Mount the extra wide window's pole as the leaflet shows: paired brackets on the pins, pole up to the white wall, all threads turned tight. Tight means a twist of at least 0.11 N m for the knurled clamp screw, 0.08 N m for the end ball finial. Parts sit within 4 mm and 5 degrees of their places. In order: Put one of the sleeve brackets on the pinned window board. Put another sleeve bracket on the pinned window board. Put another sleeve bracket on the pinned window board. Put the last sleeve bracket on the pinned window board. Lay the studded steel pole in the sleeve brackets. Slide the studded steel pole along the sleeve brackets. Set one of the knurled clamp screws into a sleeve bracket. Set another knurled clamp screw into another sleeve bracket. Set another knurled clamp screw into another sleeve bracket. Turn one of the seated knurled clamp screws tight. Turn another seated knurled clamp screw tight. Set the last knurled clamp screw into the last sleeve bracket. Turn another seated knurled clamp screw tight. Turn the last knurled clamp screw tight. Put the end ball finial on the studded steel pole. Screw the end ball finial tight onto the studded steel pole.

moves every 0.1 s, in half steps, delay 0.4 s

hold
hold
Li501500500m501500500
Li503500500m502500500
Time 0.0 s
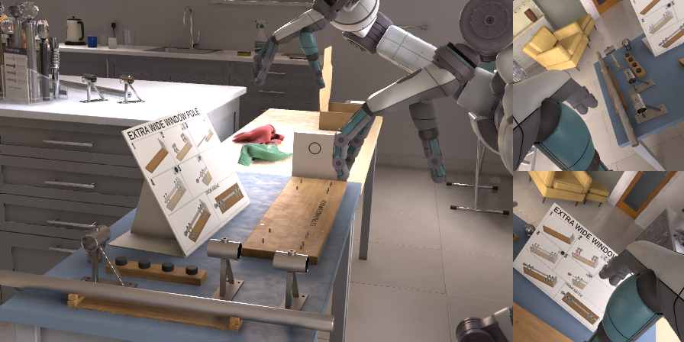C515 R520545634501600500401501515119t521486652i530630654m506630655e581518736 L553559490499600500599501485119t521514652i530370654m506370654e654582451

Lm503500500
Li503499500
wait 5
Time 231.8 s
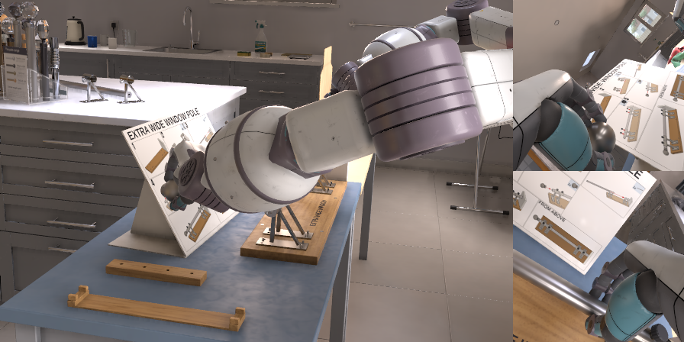C515 R534605672501600499403501523022t523537653i534579654m509579655e651509725 L463591561460569561510569429041t522475653i533413655m508414654e544524426

L556516483522526447500e495522505
L560520482521528443500e493524507
Rt495524492 L560522484519528441500e488522513
L560526484515526442500
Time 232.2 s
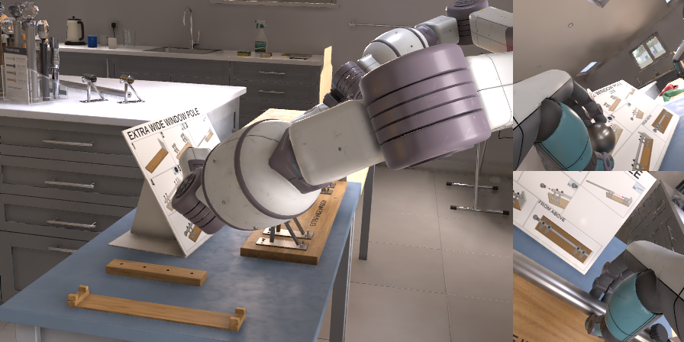C515 R534605672501600499403501524022t523537653i534579654m510579655e651509725 L474592558489565576521576438041t521475653i533413655m508414654e546526425

L558528486513526440500e480526522
L555536489511526441500e482532522
L553542492507526442500e475532529
L542540498505522452500e472526534
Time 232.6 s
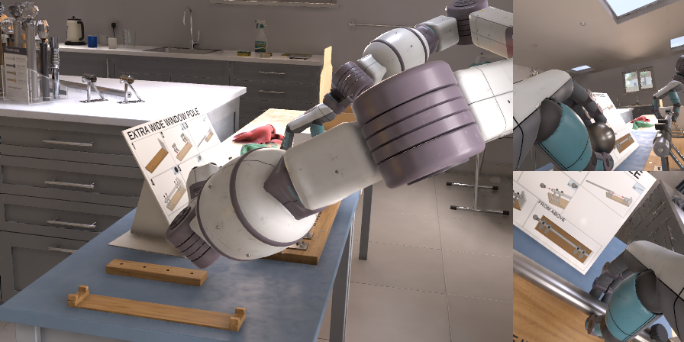C515 R534605672501600499403501524022t522537653i534579654m510579655e651509725 L488595554528549582540572443041t521475653i533413655m508414654e545531426

L532532508503516463500
L522520518502510477500
L515510526500506490500
L509502527
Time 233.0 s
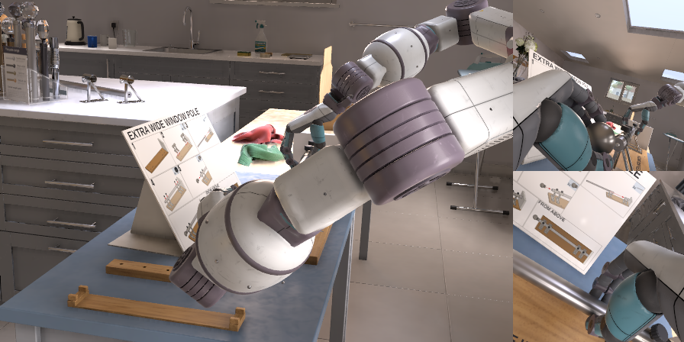C515 R534605672501600499403501524022t522537653i534579654m510579655e651509725 L500602551558526577556556439041t520475653i533413655m508414654e541537430

Rt494523492m498487494 L506500519
L502500510
hold
hold
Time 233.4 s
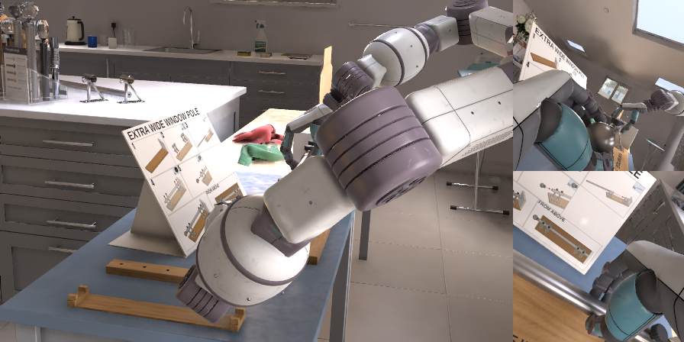C515 R534605672501600499403501524022t522537653i534579654m510579655e651509725 L505605555566516573559549436041t520475653i533413655m508414654e537540436

hold
L503498504
L504498507500498498500
L502498512
L503498514
L503498516
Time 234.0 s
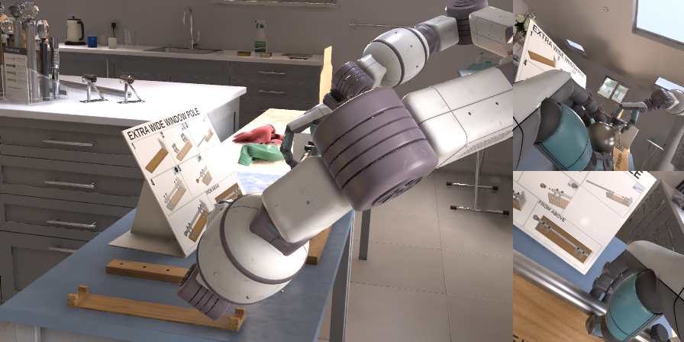C515 R534605672501600499403501524022t522537653i534579654m509579654e650509725 L505605557566516573559549436041t520475653i533413655m508414654e536541437

L505498515
Rt493524492 L505500513t504473494
L503500514
L502500510
